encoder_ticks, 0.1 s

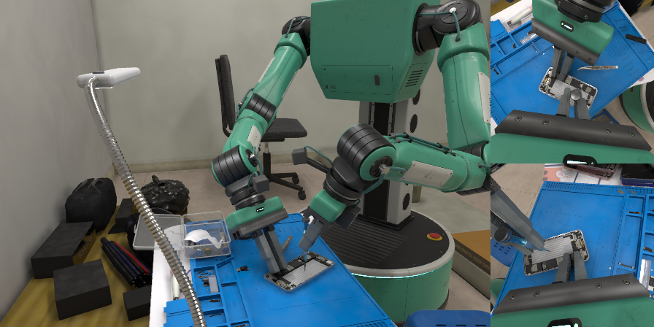R joints 54 -10 -50 39 -117 62 -49, 711 170 23, 7 58 -81, 98 -19 -5, 9. L joints 34 20 -18 81 53 -95 -60, 668 209 69, 10 -46 -88, -98 -19 -1, 9. Torso joints 388. Camera 1198 578 410, -68 -68 -28, -70 71 -3
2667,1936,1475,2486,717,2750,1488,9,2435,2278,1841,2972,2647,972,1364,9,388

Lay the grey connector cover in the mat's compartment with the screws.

2665,1936,1475,2482,717,2746,1485,9,2435,2278,1841,2971,2647,972,1364,0,387
